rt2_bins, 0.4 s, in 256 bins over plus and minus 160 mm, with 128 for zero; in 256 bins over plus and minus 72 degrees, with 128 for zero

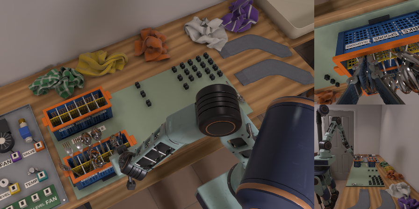R 360 330 984, 54 0 -84, 1 100 0, 4. Base. Camera -107 456 2134, 44 -27 -86, -49 -87 2

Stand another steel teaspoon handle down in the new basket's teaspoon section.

0 128 128 127 128 128 128 220 128 128 128
